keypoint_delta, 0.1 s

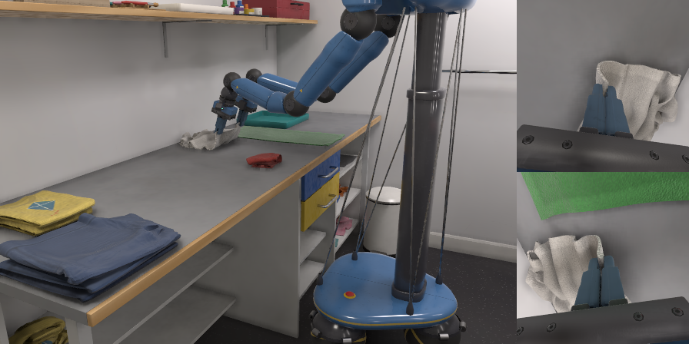R -90 384 2060, -30 94 16, 83 34 -43, 6. L -176 384 1887, -30 94 16, -83 -34 43, 4. Base. Camera 1273, -1 29 96, 100 2 0

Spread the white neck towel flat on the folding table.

R510467495479487511484496508 L510467492483489508474490512 B500500500
